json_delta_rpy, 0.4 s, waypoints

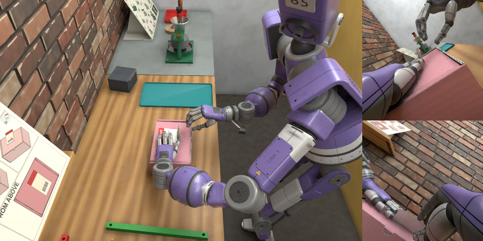R 399 -51 893, 78 10 -62, 61 9 79, 19, tips 15 29 124, 21 64 126, 4 63 125, -13 64 122. L 491 48 800, 4 -43 -90, -7 90 -43, 30, tips 56 -104 74, 26 -144 97, 4 -154 101, -18 -144 96. Base. Camera 395 828 1752, 4 -73 -69, -100 -4 -1

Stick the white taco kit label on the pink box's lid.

{"right": {"position": {"x": 31.8, "y": -59.5, "z": -2.0}, "rotation": {"roll": -0.9, "pitch": 13.3, "yaw": 12.0}, "thumb": {"thumb_x": -0.1, "thumb_y": 0.1, "thumb_z": 0.0}, "index": {"index_x": 0.0, "index_y": 0.1, "index_z": 0.0}, "middle": {"middle_x": 0.0, "middle_y": -0.5, "middle_z": 0.1}, "ring": {"ring_x": 0.0, "ring_y": -0.3, "ring_z": -0.5}}, "left": {"position": {"x": -1.1, "y": 3.1, "z": -12.4}, "rotation": {"roll": 3.4, "pitch": 0.8, "yaw": 0.3}, "grip": 0.16, "thumb": {"thumb_x": 2.4, "thumb_y": 1.3, "thumb_z": 1.3}, "index": {"index_x": -2.6, "index_y": 10.2, "index_z": 9.6}, "middle": {"middle_x": 0.3, "middle_y": 6.4, "middle_z": 6.8}, "ring": {"ring_x": -0.1, "ring_y": 4.9, "ring_z": 4.9}}, "base": {"forward": -0.1, "left": 0.0, "turn_left": 0.0}}
